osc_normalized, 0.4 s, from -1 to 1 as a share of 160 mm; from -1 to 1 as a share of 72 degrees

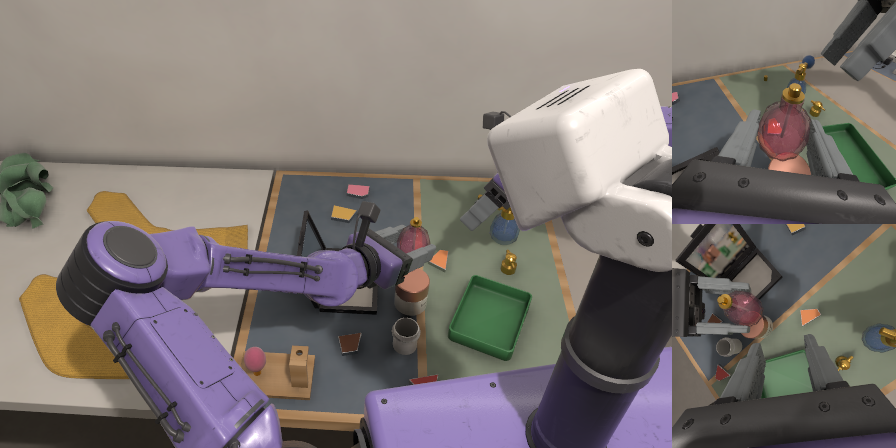R 526 -104 183, 21 42 -88, 72 -68 -15, 48. L 528 1 127, 54 -77 -33, -82 -57 0, 55. Base. Camera -184 234 876, 72 -10 -69, -16 -99 -1

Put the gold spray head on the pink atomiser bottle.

[0.088, -0.326, -0.370, -0.183, 0.142, -0.171, -0.01, 0.000, 0.000, 0.000, 0.000, 0.000, 0.000, 0.05, 0.000, 0.000, 0.000]
